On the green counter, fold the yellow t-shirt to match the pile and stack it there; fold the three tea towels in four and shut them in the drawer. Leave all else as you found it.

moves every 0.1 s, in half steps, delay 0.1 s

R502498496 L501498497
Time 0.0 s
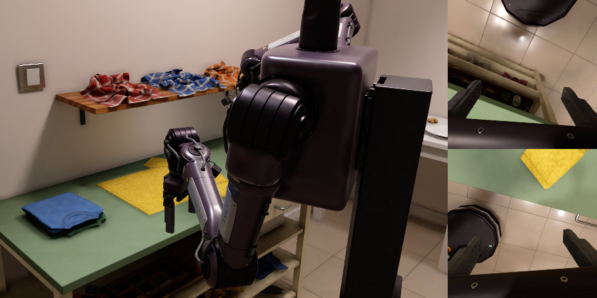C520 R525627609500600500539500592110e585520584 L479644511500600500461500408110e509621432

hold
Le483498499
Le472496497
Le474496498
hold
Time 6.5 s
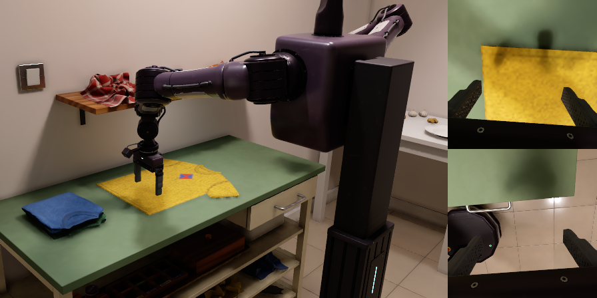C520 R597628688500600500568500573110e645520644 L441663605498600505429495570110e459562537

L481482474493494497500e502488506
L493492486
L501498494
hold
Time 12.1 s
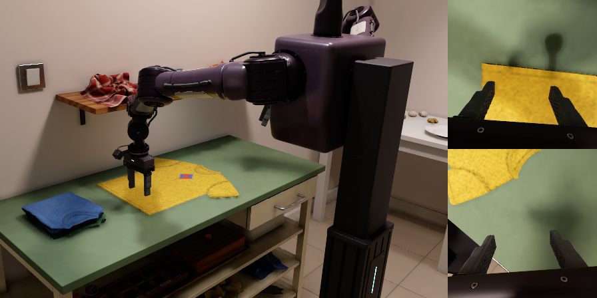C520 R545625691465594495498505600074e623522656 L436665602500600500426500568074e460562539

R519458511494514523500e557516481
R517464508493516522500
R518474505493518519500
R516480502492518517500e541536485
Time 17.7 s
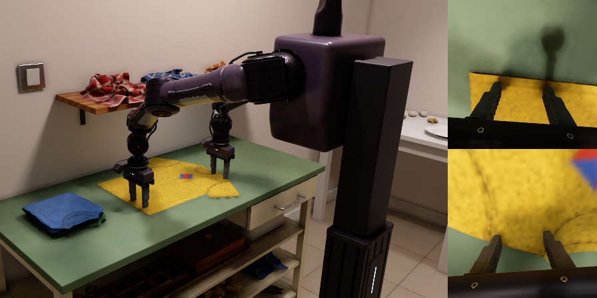C520 R503678671500600500426500568056e565571650 L435678602500600501427500568056e464569543

R503506498 L503508498
R502504499 L502504496
R502504496 L502502496
L502504496
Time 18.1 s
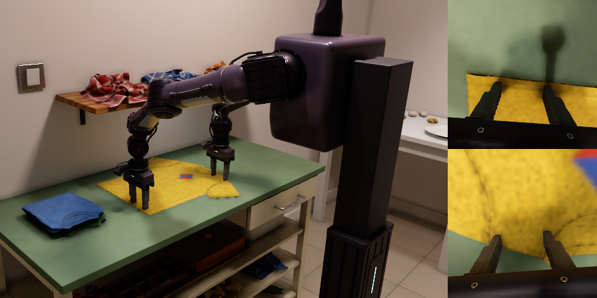C520 R503680671500600500427500568056e564572649 L435679602500600501427500568056e466571544

hold
R503504498
hold
hold
R503504498499500498494 L502504496500500500494
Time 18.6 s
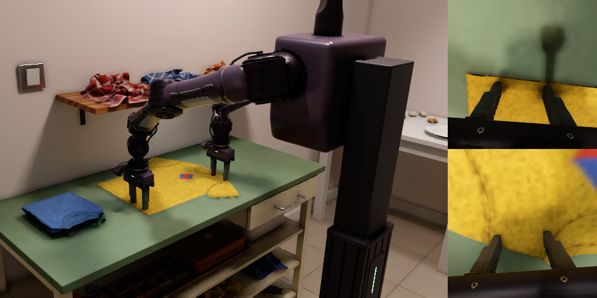C520 R503680671499600500427499568056e564572649 L435679602500600501427500568056e466571545

hold
R503504498500500500500
hold
hold
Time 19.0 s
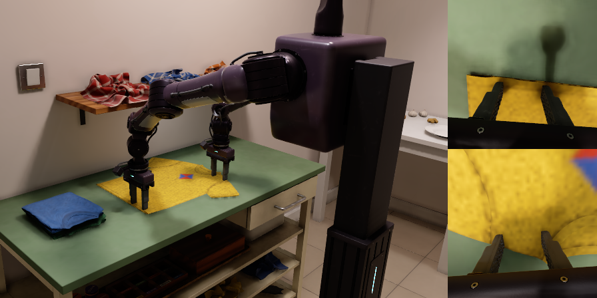C520 R503680671499600500427499568051e564572649 L435680602500600501427500568051e466571545

hold
R503504498500500500495 L502504496500500500495
hold
hold
hold
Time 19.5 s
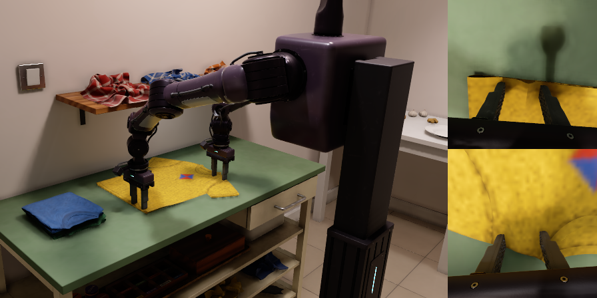C520 R503680671499600500427499568046e564572649 L435680602500600501427500568046e466571545

R505504497499500498494 L502504496500500500494
hold
hold
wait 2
R505504497500500500494 L504504495500500500494
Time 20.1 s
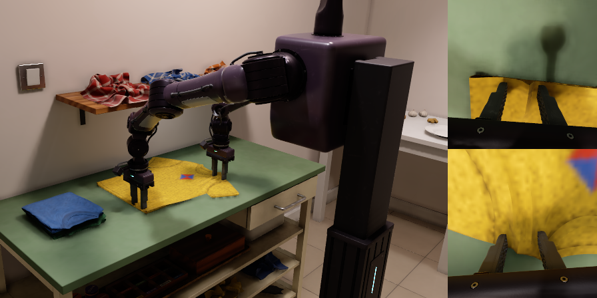C520 R503680671499600500427500568041e564572649 L435680602500600501427500568041e466571545

hold
hold
hold
R505504497499500498494 L502502496500500500494
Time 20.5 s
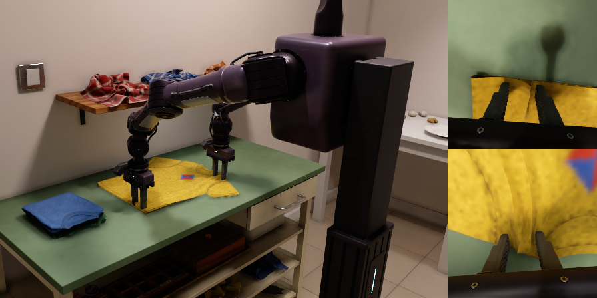C520 R503680671499600500427499568036e564572649 L435680602500600501427500568035e466571545

hold
hold
hold
R505502497500500500494 L502502496500500500495
hold
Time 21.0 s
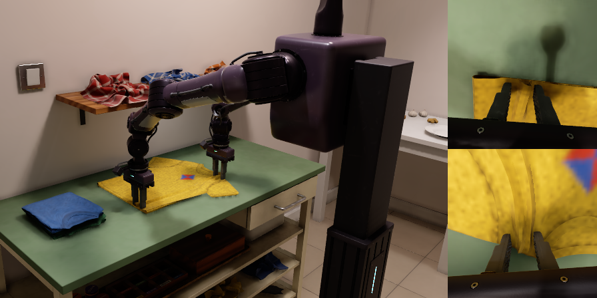C520 R503680671499600500427500568030e564572649 L435679602500600501427500568030e466571545

hold
hold
R505502497500500500495 L504502495500500500494
hold
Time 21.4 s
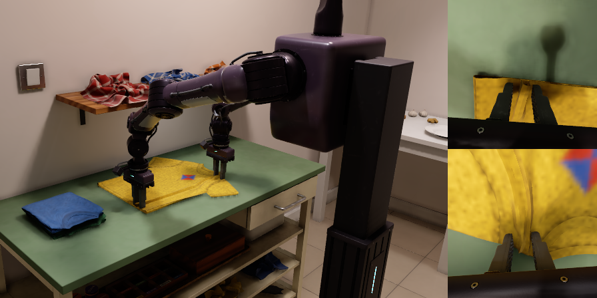C520 R503680671499600500427499568025e564572649 L435679602500600501427500568025e466571545

hold
hold
R505502497499500498494 L502502496500500500494
hold
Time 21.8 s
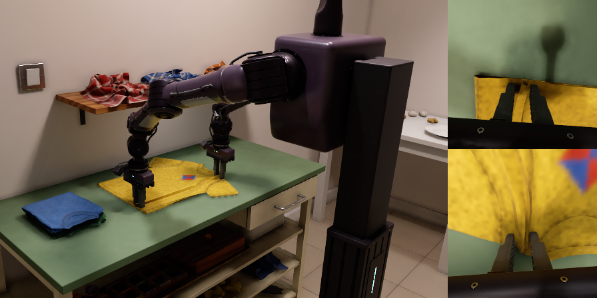C520 R503680671499600500427499568015e565572649 L435679602500600501427500568014e466571545

hold
hold
R505502497502500499493 L502502496500500500493
R505502497502500499493 L502502496500500500493
L504502495500500500495
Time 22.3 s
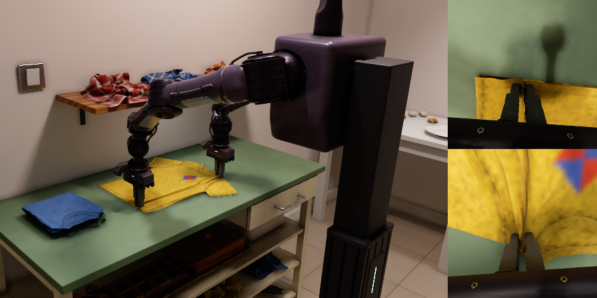C520 R503680671499600500427499568006e564572649 L435679602500600501427500568005e466571545

hold
hold
hold
hold
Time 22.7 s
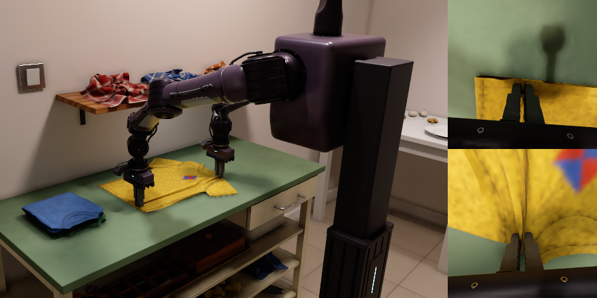C520 R503680671499600500427499568006e564572649 L435679602500600501427500568003e466571545

hold
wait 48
L503502493500500500518
hold
hold
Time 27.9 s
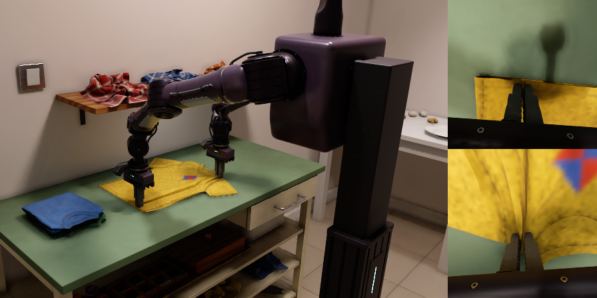C520 R503680671499600500427499568006e564572649 L435679602500600501427499569003e466571544

hold
hold
hold
L502502496497500499518
